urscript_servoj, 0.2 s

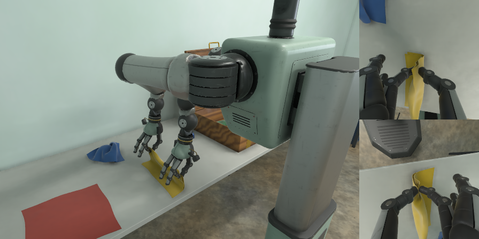R joints 87 -6 -117 104 -57 -12 110, 326 114 75, -1 14 -99, 5 99 14, 0, tips 0 -11 144, 23 77 145, 0 7 147, -23 78 145. L joints 88 8 -119 73 -68 4 -117, 565 95 73, -1 13 -99, -6 -99 -13, 0, tips 0 7 143, 23 -77 145, 0 -10 146, -23 -78 145. Torso joints 805. Base. Camera -297 643 684, 70 -59 -41, -64 -77 2
servoj([1.5099, -0.1106, -2.0383, 1.8160, -0.9988, -0.2100, 1.9268]) # right
rq_move(255) # right
set_thumb([0.000, -0.011, 0.144]) # right
set_index([0.023, 0.077, 0.145]) # right
set_middle([0.000, 0.007, 0.147]) # right
set_ring([-0.023, 0.078, 0.145]) # right
servoj([1.5406, 0.1407, -2.0828, 1.2658, -1.1910, 0.0701, -2.0479]) # left
rq_move(255) # left
set_thumb([0.000, 0.007, 0.143]) # left
set_index([0.023, -0.077, 0.145]) # left
set_middle([0.000, -0.010, 0.146]) # left
set_ring([-0.023, -0.078, 0.145]) # left
set_torso([0.805])
set_base([0.000, 0.000, 0.0000])

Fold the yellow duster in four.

servoj([1.4861, -0.0395, -2.0713, 1.8641, -0.9447, -0.2688, 1.8811]) # right
set_thumb([0.000, 0.012, 0.132]) # right
set_index([0.023, 0.078, 0.145]) # right
set_middle([0.000, -0.030, 0.121]) # right
servoj([1.5083, 0.0538, -2.1003, 1.1755, -1.2031, 0.0752, -2.0405]) # left
set_thumb([0.000, -0.014, 0.131]) # left
set_index([0.023, -0.078, 0.145]) # left
set_middle([0.000, 0.025, 0.124]) # left
